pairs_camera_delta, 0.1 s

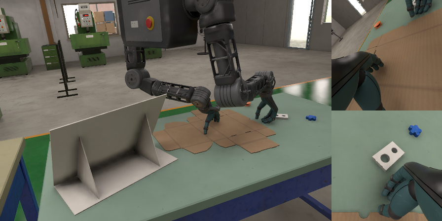R 487 39 1248, -35 81 48, 93 35 8, 17, tips 15 29 125, 21 62 125, 4 60 124, -12 63 121. L 227 82 1210, 4 91 42, -54 37 -76, 96, tips 14 25 116, 21 -119 116, 4 -120 118, -13 -120 114. Base. Camera 521, -7 -94 -35

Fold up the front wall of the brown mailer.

R: position x=-3 y=+5 z=+2 rotation rx=+0.2 ry=-0.3 rz=+0.4 grip=+10 thumb thumb_x=+0 thumb_y=+0 thumb_z=+0 index index_x=+0 index_y=+8 index_z=+2 middle middle_x=-1 middle_y=+11 middle_z=+4 ring ring_x=-1 ring_y=+6 ring_z=+2 | L: position x=-3 y=+5 z=-1 rotation rx=+0.7 ry=+0.1 rz=-0.2 thumb thumb_x=+1 thumb_y=+0 thumb_z=+0 index index_x=+0 index_y=+1 index_z=+0 middle middle_x=+0 middle_y=+0 middle_z=+0 ring ring_x=+0 ring_y=+0 ring_z=+0
